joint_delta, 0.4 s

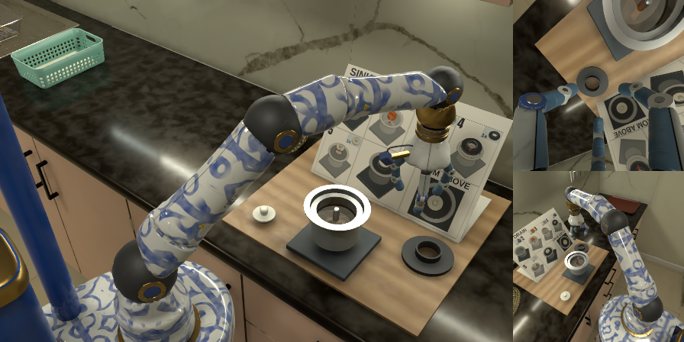R joints 18 40 2 59 -2 81 -53, 605 -162 194, -1 0 -100, 79 61 -1, 68, tips 0 -42 147, 36 21 147, -37 21 147. Torso joints 526. Base. Camera -161 -618 954, 47 61 -64, 78 -63 -3

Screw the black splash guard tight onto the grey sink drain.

R543595552419457486203501t500500500i500501500m500500500 B500500500
